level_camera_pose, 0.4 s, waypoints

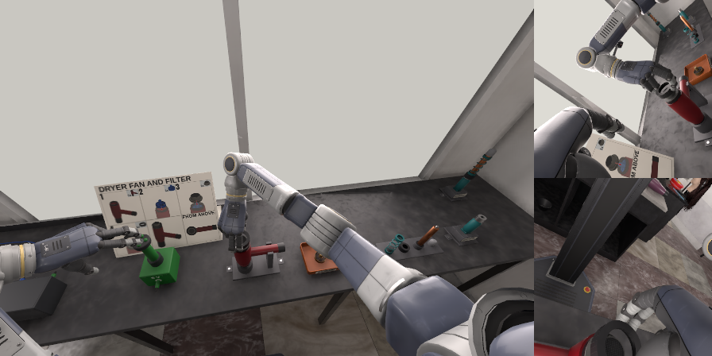R -83 592 344, 0 100 0, -15 0 -99, 52, tips 15 15 124, 23 82 126, 6 81 125, -10 43 56, -22 42 51. L -361 476 232, 17 93 33, -78 33 -53, 96, tips 15 12 123, 24 -105 125, 6 -106 125, -10 -41 66, -21 -39 60. Base. Camera 812, 0 69 72, 100 0 0
R479648336500600500485500401052t500500500i500500500m500500500r500500500l500500500 L410619308517593533422533447096t500500500i500500500m500500500r500500500l500500500 B500500500

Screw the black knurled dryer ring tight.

R479649336500600500485500401037t502525495i498487499m501488497 Li500499500
